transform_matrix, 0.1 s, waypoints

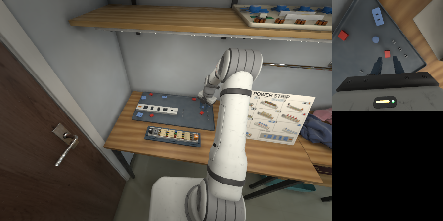R 635 -88 64, -1 0 -100, -71 -70 0, 31. Base. Camera 3 153 726, 67 2 -74, 4 -100 0
matrix: 0.700 -0.714 -0.007 0.635 -0.714 -0.700 0.003 -0.088 -0.007 0.003 -1.000 0.064; gripper: 0.031
base: 0.000 0.000 0.000

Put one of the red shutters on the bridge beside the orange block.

matrix: 0.705 -0.709 0.002 0.635 -0.709 -0.705 -0.001 -0.089 0.002 -0.001 -1.000 0.059
